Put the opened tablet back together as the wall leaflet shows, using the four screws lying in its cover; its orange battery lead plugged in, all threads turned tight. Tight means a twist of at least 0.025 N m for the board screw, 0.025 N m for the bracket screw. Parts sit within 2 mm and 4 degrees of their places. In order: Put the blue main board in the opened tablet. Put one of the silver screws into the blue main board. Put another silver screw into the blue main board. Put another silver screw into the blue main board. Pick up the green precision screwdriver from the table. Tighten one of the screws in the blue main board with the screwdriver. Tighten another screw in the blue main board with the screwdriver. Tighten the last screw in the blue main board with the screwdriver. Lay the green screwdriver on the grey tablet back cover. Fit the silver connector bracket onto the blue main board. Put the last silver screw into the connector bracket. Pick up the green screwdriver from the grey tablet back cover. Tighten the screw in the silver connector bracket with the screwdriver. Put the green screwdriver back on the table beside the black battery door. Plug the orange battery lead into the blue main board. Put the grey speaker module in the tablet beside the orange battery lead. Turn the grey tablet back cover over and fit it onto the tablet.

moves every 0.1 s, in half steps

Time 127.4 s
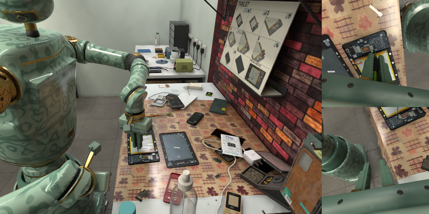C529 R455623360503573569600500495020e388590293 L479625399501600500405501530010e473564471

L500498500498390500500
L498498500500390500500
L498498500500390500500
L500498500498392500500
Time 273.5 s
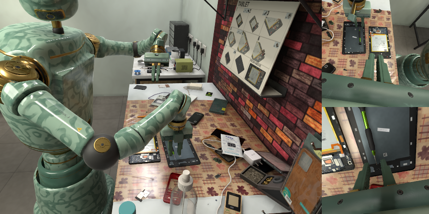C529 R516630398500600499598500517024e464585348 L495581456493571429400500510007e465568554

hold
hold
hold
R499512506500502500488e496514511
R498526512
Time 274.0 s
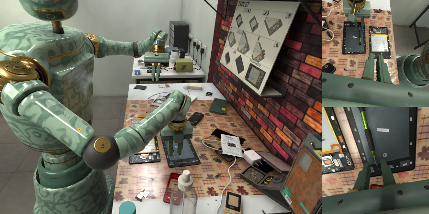C529 R516631398500600499599500517019e463586349 L495581456493571430400500510007e465568554

R498526511
R499516504
R500508500
R500504498
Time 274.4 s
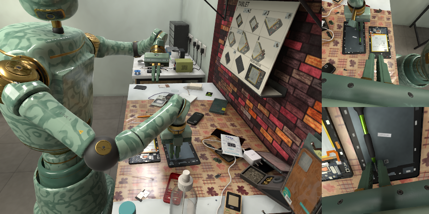C529 R516635400500600499599501516012e463589351 L495581456493571430400500510007e465568554

R498502500
hold
hold
R500500500
R500498500
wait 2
R498498498500500500495
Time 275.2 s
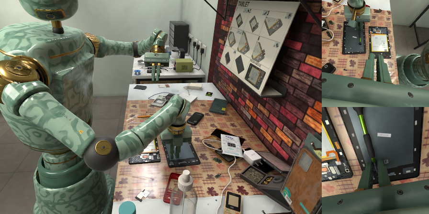C529 R516635400500600499599500516012e463589351 L495581456493571430400500510007e465568554

hold
hold
R500498500500500500497
hold
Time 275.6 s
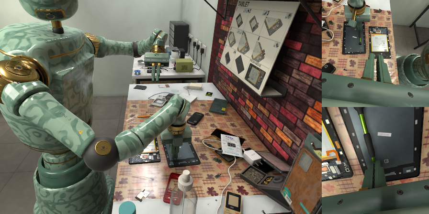C529 R516635400500600499599501516001e463589351 L495581456493571430400500510007e465568554

hold
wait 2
R488466514502500500500 L497502496500500500523
R476434528506502499500 L497506492
R467426544518506501500 L496506490
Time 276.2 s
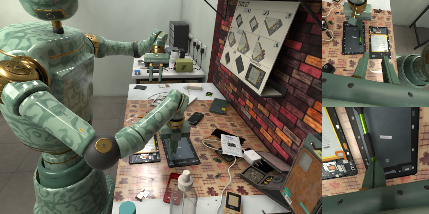C529 R514629402500600501599500516001e464586350 L495582456493571430400500510030e466568554

R458438555533512503500 L497506492502500500500
R452446567547516502500 L497506492
R449450573553516502500 L496504490
R447452573555518503500e463548484 L496504490
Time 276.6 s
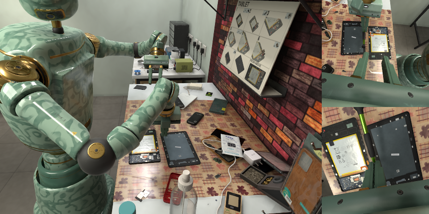C529 R504617415501596530600497506001e461587345 L494583454493571430400500510030e467569553

R445452576557518503500e458558493 L497506492
R445450576557518503500e453564498 L497506492502500500500
R451452571553516502500 L497506492
R469468544535510500500 L497506492
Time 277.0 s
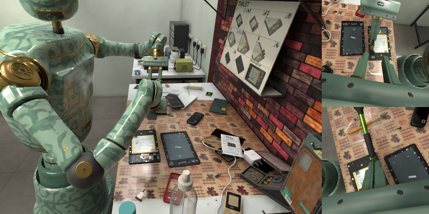C529 R494607430506577563600499492001e452599344 L494584452493572431400500510030e468570552

L497506492
hold
R498500500500500502500
hold
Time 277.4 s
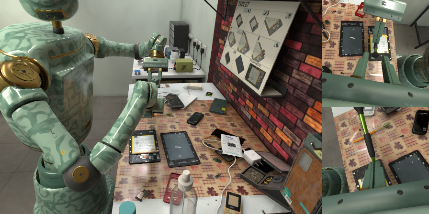C529 R492605432507573568600500490001e450601345 L493585451493572431400500510030e468570551

hold
L499504494498500500500
L497512484496500501500
L495528468496500501500
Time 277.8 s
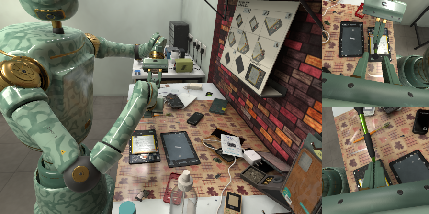C529 R492605432506573568600500490001e450601345 L493586450493571430400500510030e468572550

R500498500 L495544454
L494552448
L494552448
L495542456
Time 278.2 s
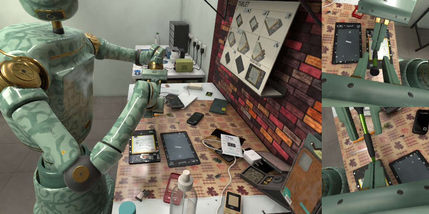C529 R492605432506573568600500490001e450601345 L492596440493570429401500510030e471579543

L496534464
L496524476
L498514486
L499508492
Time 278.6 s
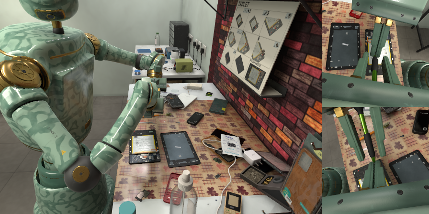C529 R492605432506573568600500490001e450601345 L491602434493570429400500510030e472583539

L499506494
R498498502502500500500 L497504494
hold
hold
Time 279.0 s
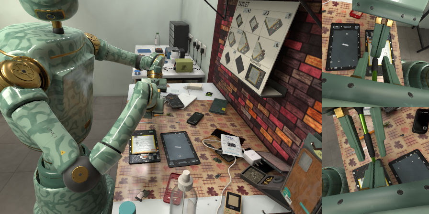C529 R492606432506573568600500490001e450601344 L491602433493570429400500510030e472583539

hold
L497502496500500500470
hold
hold
hold
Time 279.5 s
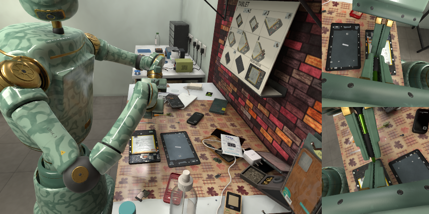C529 R492606432506573568600500490001e450601344 L491602433493570429400500510010e472583539

hold
hold
R499494504502500500519
hold
hold
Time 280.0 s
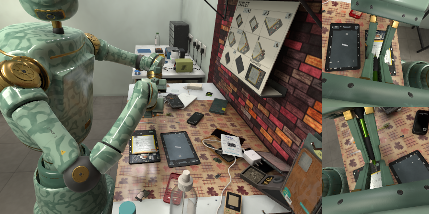C529 R492605432507573568600500490020e450601345 L491603433493570429400500510010e472583538

hold
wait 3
R497480480 L499494506
R491464457 L499492506505496503500
R473484421 L493508481519476519500
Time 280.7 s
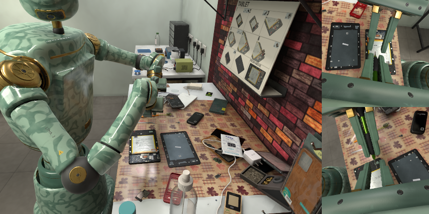C529 R492602428507573568600500490020e450599341 L491602434493571430400499509010e472582539

R456516394e417500416 L486530450536452537500
R448536379e391504412 L485542432545438541500
R446540377e381492416 L485542432547430539500
R444540379e376478421 L483540436546426533500
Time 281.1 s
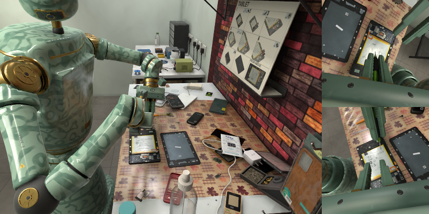C529 R482607405507573568599500490020e429598323 L488610422495587451409476466010e484574520

R444538379e373466429 L482538436545424529500
R444538379e377454443 L481538434542422522500
R444540377e379444453 L481538434543420515500
R444540379e389446467 L482536436542418509500
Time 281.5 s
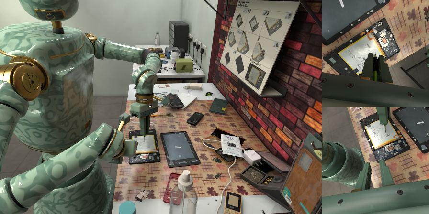C529 R471615379507573568599499490020e403589310 L484619408498598481447483417010e489563491

R449536387e411462486 L482532442537418504500
R466524429e447480497 L488522463523418502500
R486510474e482490499 L494510487508424501500
R498502498e500498500 L498504500500452500500
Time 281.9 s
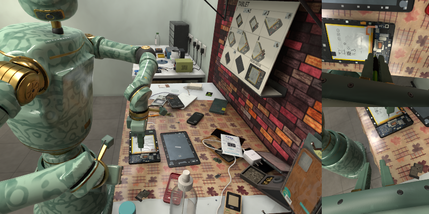C529 R464620364507573568599499490020e390584309 L482624400500600501503501400010e485556471

Re502498500 L500500502498482500500
hold
hold
hold
hold
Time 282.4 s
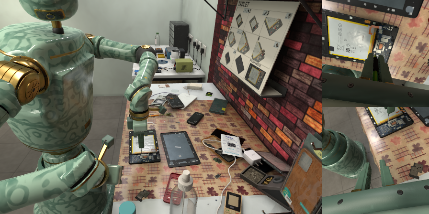C529 R464621364507573568599500490020e390584308 L482624400500600500511500401010e485556472

hold
R500500502
hold
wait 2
L498502500
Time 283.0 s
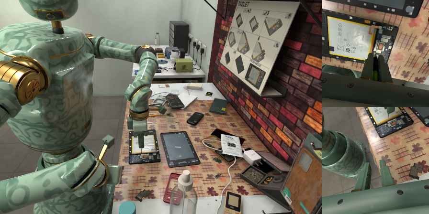C529 R464621364507573568599500490020e390584308 L482624400500600500510500401010e485556472

L498504502
L500506502
L502506502
hold
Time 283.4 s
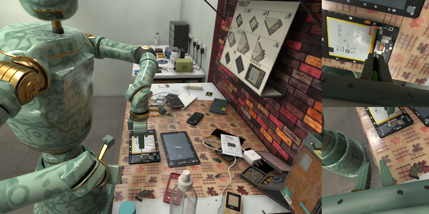C529 R464621364507573568599500490020e390584309 L482625400500600500510500401010e485557472

hold
L500508502
L498512502500506500500
L498512502500546500500
L498512502502590500500
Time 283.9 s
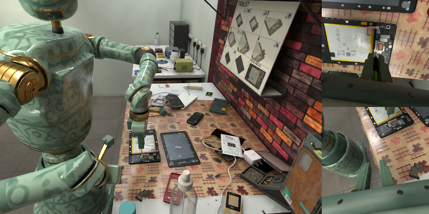C529 R464621364507573568599500490020e390584309 L482626400500600499489499401010e485558472

L498512502502614502500
L498512502502618502500
L498512502502618502500
L498512502504618499500
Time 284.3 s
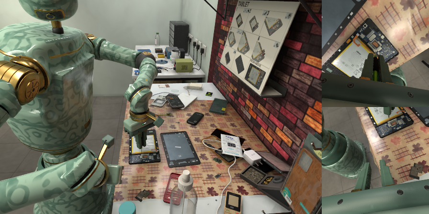C529 R464621364507573568599500490020e390584309 L482625400500600499418500442010e485564473

L498512502504620499500
L498512502504618501500
L498512502502618502500
L496512503502618502500e490540500
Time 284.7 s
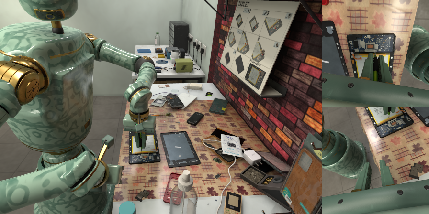C529 R464621364507573568599500490020e390584309 L482625400500600499403500524010e484569473

L496512503502618500500e490540500
L496512503504618501500e488536498
L499512504504616501500
L499512504502618502500
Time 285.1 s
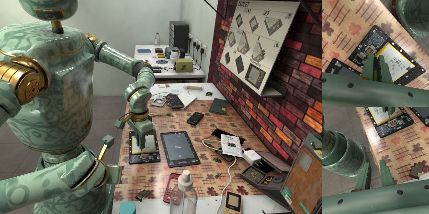C529 R464621364507573568599500490020e390584309 L481625400501600500453501588010e482575473

L499512504502620502500
L499512504502620502500
L499512504502618502500
L499512504502616502500e483534497
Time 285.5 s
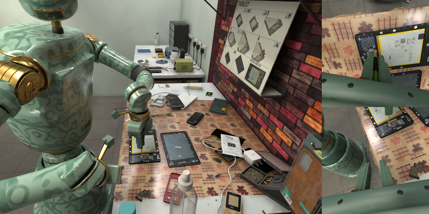C529 R464621364507573568599500490020e390584309 L481625400500600499536501593010e480580473

L498512502504618501500e483536495
L498512502504618501500e483532495
L499512504502618502500
L499512504502620502500
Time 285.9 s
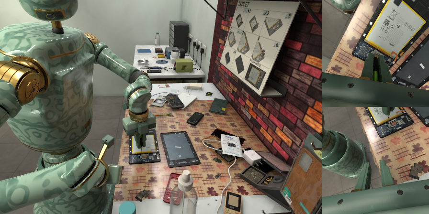C529 R464621364507573568599500490020e390584308 L482625400501600499594500535010e477585472

L498512502502620502500
L498512502505610503500
L498512502503570504500e483524495
L496514503500530502500e488520498
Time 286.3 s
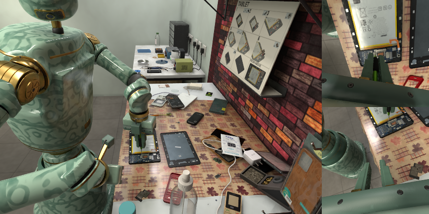C529 R464621364507573568599500490020e390584309 L482625400501600499596499474010e475588470

hold
hold
L498504502
L498496502502492502500
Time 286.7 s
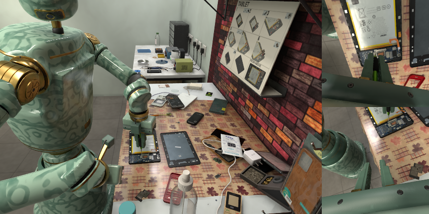C529 R464621364507573568599500490020e390584309 L482625400501600499596499473010e475589471

L498494502500452502500
L498494500500408500500
L498496500498386500500e515476506
L498498500498382500500
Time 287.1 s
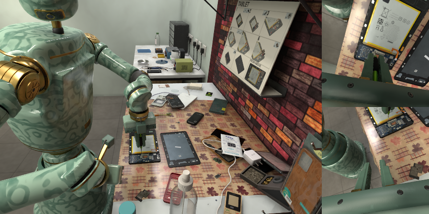C529 R464621364507573568599500490020e390584308 L481624400500600500593500536010e477584471

L498500500498384500500
L500498500500382498500
L500498500500380498500e511476502
L500498500498382500500
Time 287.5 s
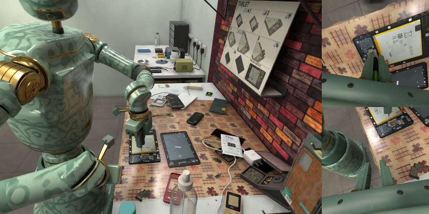C529 R464621364507573568599500490020e390584308 L481624400500600500533500594010e480579472

L500500498498382500500
L500500498498382500500
L500498500498384500500
L500498500500382498500
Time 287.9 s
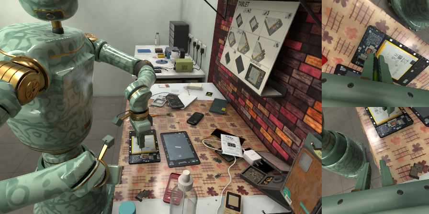C529 R464621364507573568599500490020e390584308 L482625400500600500451500587010e482573473

L500498500500382500500e506476499
L500498500498382500500
L500500500498382500500
L500500500500382500500
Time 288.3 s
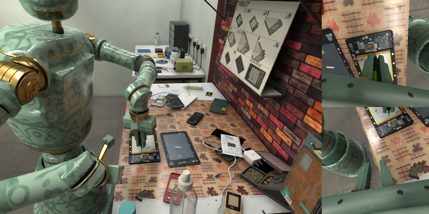C529 R464621364507573568599500490020e390584309 L482625400500600500402500519010e484567473

L500498500498382500500
L500498502498382498500
L500498502498380498500
L500498500498382500500
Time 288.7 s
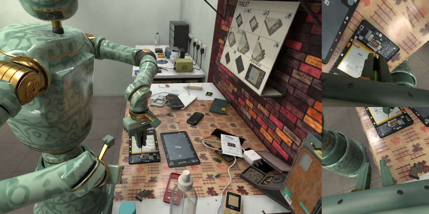C529 R464621364507573568599500490020e390584309 L482625400501600500421500438010e485560473

L500498500498382500500e502474498
L500498502498382500500
L498498502498382500500
L498498502498390500500
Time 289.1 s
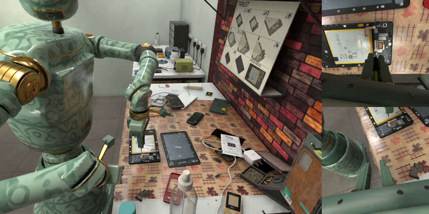C529 R464621364507573568599500490020e390584308 L482625400500600500495500400010e485554472

L500498500500428500500
hold
L500500500500496500500
hold
hold
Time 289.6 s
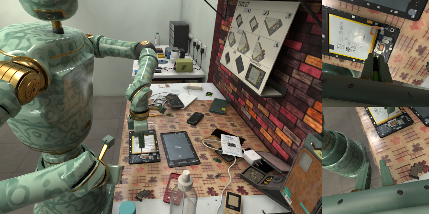C529 R464621364507573568599500490020e390584308 L482625400500600500516500401010e485551471

L498502500
L498506500
L498510500
L498512502500508500500
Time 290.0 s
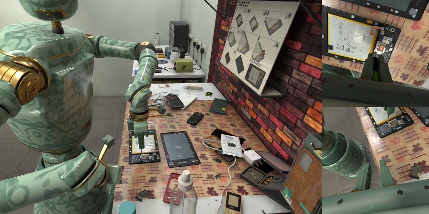C529 R464621364507573568599500490020e390584308 L482626400500600500515500401010e485552471

L498512502500548500500
L498512500502590502500
L498512500502614502500
L498512500502616502500
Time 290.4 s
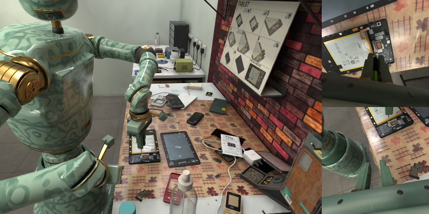C529 R464621364507573568599500490020e390584309 L482626400501600500454500411010e485556472

L498512502502618502500
L498512502502618502500
L496512503502618502500
L496512503502618502500
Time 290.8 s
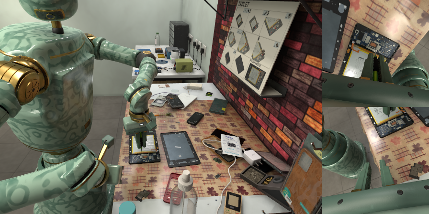C529 R464621364507573568599500490020e390584309 L482626400501600499403501476010e485562473

L496512503504620501500
L496512503504618501500e492542499
L496512503504620501500
L497512505503618504500
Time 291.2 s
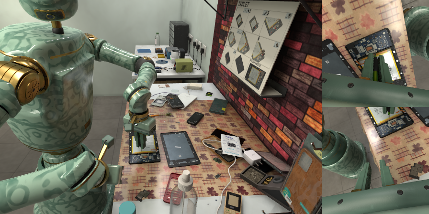C529 R464621364507573568599500490020e390584308 L482625400501600499418501557010e484569473

L497512505503618504500
L497512505502618502500
L497512505504620501500
L497512505504618501500
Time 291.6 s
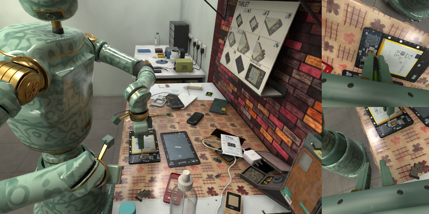C529 R464621364507573568599500490020e390584308 L481625400501600499489501599010e482574473

L497512505504618501500
L497512505502620502500e484538499
L499512504503618504500e483538497
L499512504505618503500e485534496
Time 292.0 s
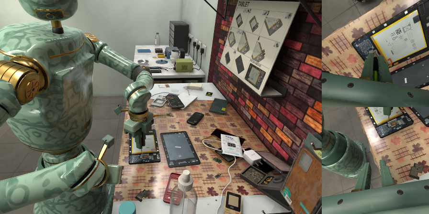C529 R464621364507573568599500490020e390584309 L481625400501600499567500574010e480580473

L499512504504618501500
L499512504502618502500
L499512504502620502500
L499512504502612502500
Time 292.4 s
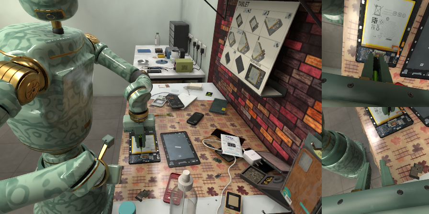C529 R464621364507573568599500490020e390584308 L482625400501600499600499499010e478584472

L498512502504572501500
L498512502503528504500
hold
hold
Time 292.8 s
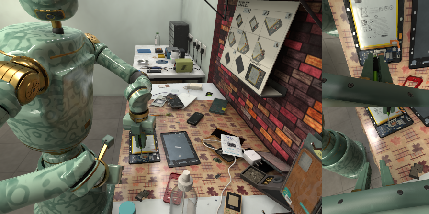C529 R464621364507573568599500490020e390584308 L482625400500600499597499477010e477586472

L496502503
L496494503502492502500
L498494502500452500500e504490501
L498494500500410498500
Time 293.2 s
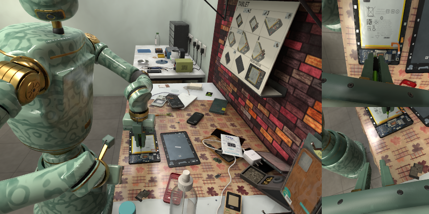C529 R464621364507573568599500490020e390584308 L481625401500600500600500501010e478584472

L498498500498388498500
L500498500498384500500
L500498500498382500500
L500498500500382500500e510478500
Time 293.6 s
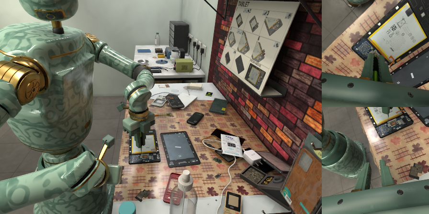C529 R464621364507573568599500490020e390584308 L481624400500600500566500575010e480578473

L500498500500384500500
L500500500498382498500
L500498500498382498500
L500498498498382500500
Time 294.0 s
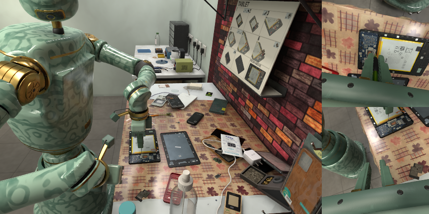C529 R464621364507573568599500490020e390584308 L481624400500600500486500599010e483573473

L500498498500384500500
L500500500500382500500e504476499
L500500500498382500500
L500498500498382500500
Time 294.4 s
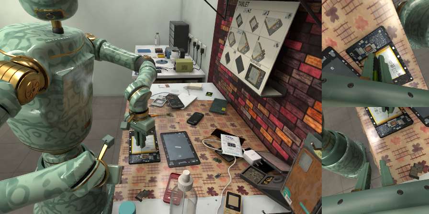C529 R464621364507573568599500490020e390584308 L481625400500600500416500554010e484568473

L500498500498382500500
L500498500498384500500
L500498502500382500500
L500498502500382500500
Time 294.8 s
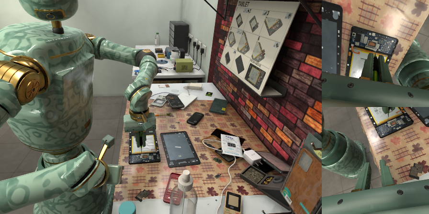C529 R464621364507573568599500490020e390584309 L482625400500600500404500472010e485561473

L500500500498382498500
L500500500498382498500
L500498502498380500500
L500498502498384500500
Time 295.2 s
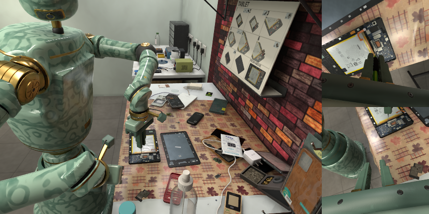C529 R464621364507573568599500490020e390584309 L482625400500600500459500409010e485553471

L500498502498384500500
L498498500498392500500
L498498500500430500500
L498498500500472500500
